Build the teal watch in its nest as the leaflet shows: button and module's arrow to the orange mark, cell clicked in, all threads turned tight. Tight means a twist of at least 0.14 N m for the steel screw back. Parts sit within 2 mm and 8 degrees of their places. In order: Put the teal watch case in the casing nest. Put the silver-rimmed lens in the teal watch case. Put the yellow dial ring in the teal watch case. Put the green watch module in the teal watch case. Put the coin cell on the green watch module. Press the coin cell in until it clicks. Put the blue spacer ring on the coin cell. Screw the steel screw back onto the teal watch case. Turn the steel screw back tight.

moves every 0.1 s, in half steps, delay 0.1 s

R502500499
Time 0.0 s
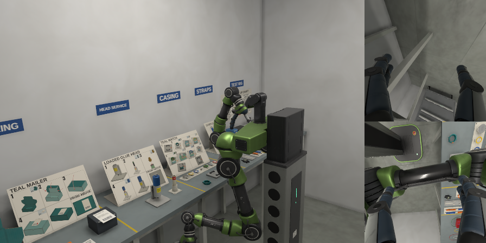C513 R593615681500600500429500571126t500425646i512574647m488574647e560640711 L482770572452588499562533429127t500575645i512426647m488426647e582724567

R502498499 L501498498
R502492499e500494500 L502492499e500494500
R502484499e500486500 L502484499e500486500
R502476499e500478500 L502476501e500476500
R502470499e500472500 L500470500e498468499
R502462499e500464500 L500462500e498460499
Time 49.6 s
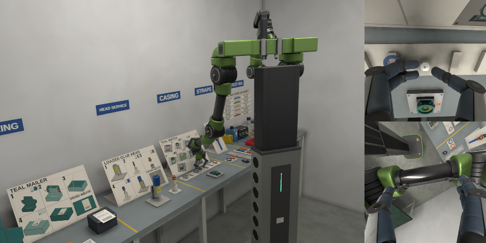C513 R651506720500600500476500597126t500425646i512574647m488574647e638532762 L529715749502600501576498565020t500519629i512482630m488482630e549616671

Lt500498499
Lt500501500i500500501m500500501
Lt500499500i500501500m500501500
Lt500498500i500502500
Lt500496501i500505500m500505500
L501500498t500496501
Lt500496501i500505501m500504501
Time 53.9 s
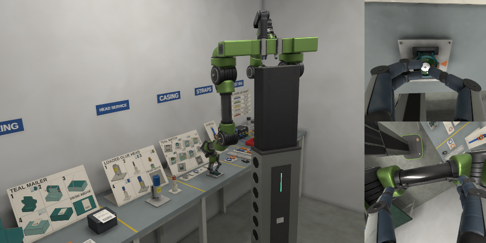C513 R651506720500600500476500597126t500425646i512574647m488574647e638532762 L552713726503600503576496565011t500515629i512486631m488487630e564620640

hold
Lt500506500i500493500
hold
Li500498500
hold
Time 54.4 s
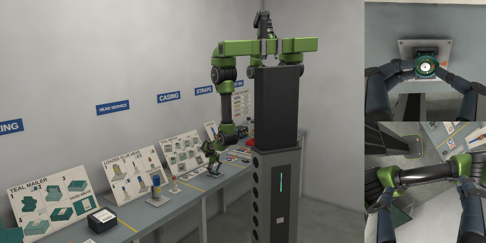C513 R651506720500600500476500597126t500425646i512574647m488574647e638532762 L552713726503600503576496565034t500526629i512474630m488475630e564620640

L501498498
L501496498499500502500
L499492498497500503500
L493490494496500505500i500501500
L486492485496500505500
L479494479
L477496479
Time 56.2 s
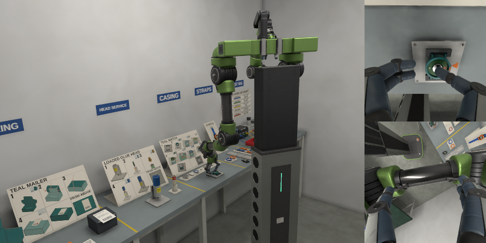C513 R651506720500600500476500597126t500425646i512574647m488574647e638532762 L548713722500600500576500565034t500526629i512475630m488475630e565620639

L501522490
L501522490t500502502
L499518489t500502503
L498512491t500502504
L498504493t500503505
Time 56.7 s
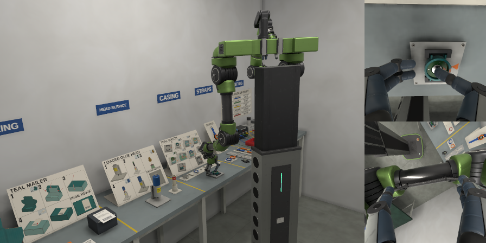C513 R652506719500600500476500597126t500425646i512574647m488574647e638532762 L548714722501600502576498565033t500525626i512475630m488475630e565620639

L499498496t500503505
L499492498t500503505
L501486498
L501480498t500503503
L501482498
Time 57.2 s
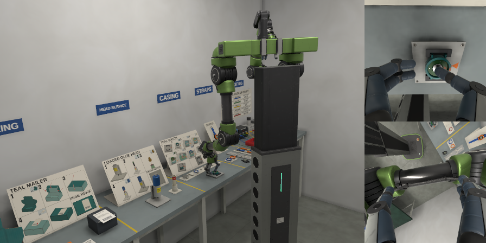C513 R651506720500600500476500597126t500425646i512574647m488574647e638532762 L548713722501600501576499565035t500527631i512475630m488475630e565620639

Lt500499498
Lt500498497
hold
hold
hold
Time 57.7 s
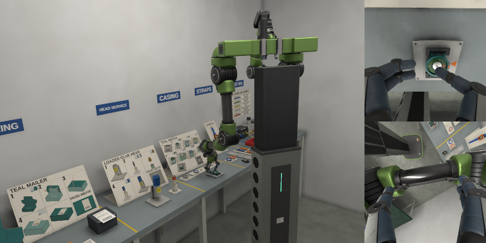C513 R651506720500600500476500597126t500425646i512574647m488574647e638532762 L548711722500600500576500565034t500526630i512475630m488475630e566620638

L490486505
L475474514500498500500
L443474531501496498500
L415484548501494498500
L393494560501492498500
L385498564501492498500
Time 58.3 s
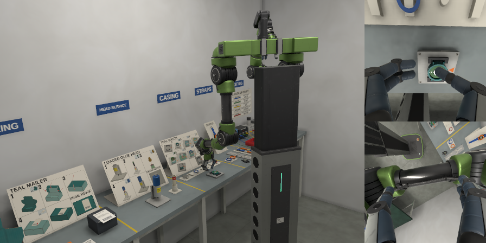C513 R651506719500600500476500597126t500425646i512574647m488574647e638532762 L540707727501600501575499566034t500526630i512475630m488475630e564620643

L391502560502492501500
L406506550502492501500
L436518533
L463528518
L486524506
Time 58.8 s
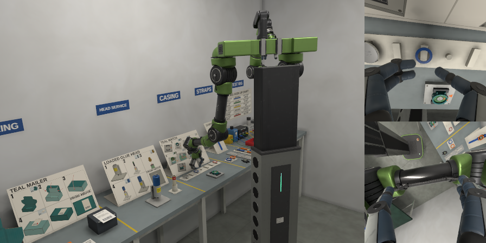C513 R651506720500600500476500597126t500425646i512574647m488574647e638532762 L519709739502600502571498570034t500526630i512475630m488475630e552619661

L496514501
hold
hold
hold
L502508499
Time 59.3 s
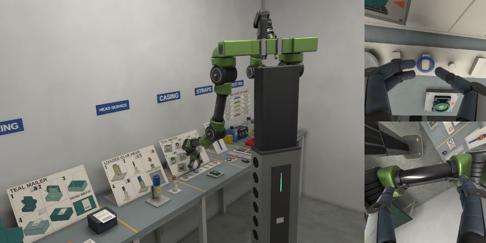C513 R651506720500600500476500597126t500425646i512574647m488574647e638532762 L517712740501600502571498571034t500526630i512475630m488475630e549618664

L502516499
L504520499
L502518499
L502512499
hold
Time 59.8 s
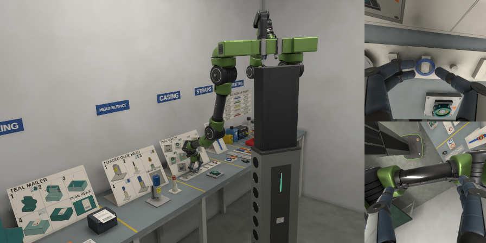C513 R651506720500600500476500597126t500425646i512574647m488574647e638532762 L517716740502600501571498571034t500526630i512475630m488475630e548618665

hold
hold
Lt500496500i500504500m500504500
Lt500495500i500505500m500505500
Lt500495500m500505500
Lt500499500i500505500m500502500
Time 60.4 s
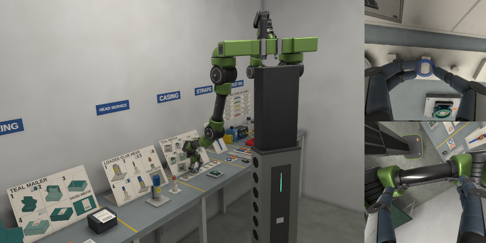C513 R651506720500600500476500597126t500425646i512574647m488574647e638532762 L517716740501600502571498571028t500523630i512478630m488478631e548617666

Lt500499499i500501500
Lt500498498m500501499
Lt500498499i500500499
Lt500498500i500501500m500501500
L502496499
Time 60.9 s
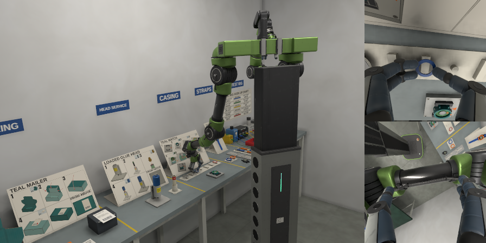C513 R651506720500600500476500597126t500425646i512574647m488574647e638532762 L517716740501600502571498571025t500521628i512479630m488479630e548617666

L503480497
L507462496i500502499m500502499
L526450489501500498500t500498499
L550450477
L580464467t500497499
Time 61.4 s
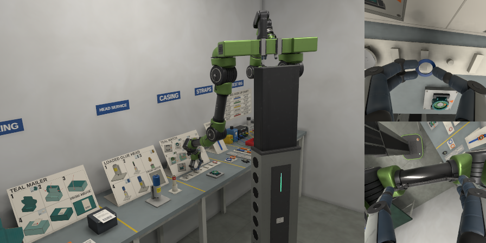C513 R651506720500600500476500597126t500425646i512574647m488574647e638532762 L519710739502600502571497571025t500521629i512480630m488480630e551618662

L602480459
L615492454502500499500
L616498453
L609500455
L597504460
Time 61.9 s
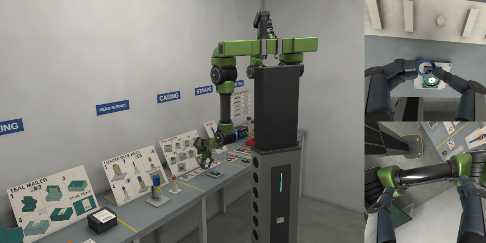C513 R651506720500600500476500597126t500425646i512574647m488574647e638532762 L541707731502600503571497571025t500521629i512480630m488480630e562620646

L569516470501500498500
L543526481
L519522491
hold
hold
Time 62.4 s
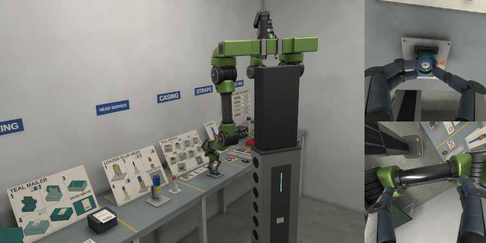C513 R651506720500600500476500597126t500425646i512574647m488574647e638532762 L553711726503600503571496571025t500521629i512480630m488480630e565620637

hold
hold
L501506498
L499512498
L498512499
hold
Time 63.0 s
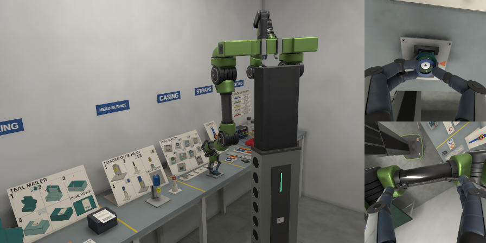C513 R651506720500600500476500597126t500425646i512574647m488574647e638532762 L553712726503600503571496571025t500521629i512480630m488480630e565620638

hold
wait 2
Lt500498499i500501500m500501500
Lt500499500i500501500m500501500
Lt500502500i500498500m500498500
Lt500503500i500497500m500497500
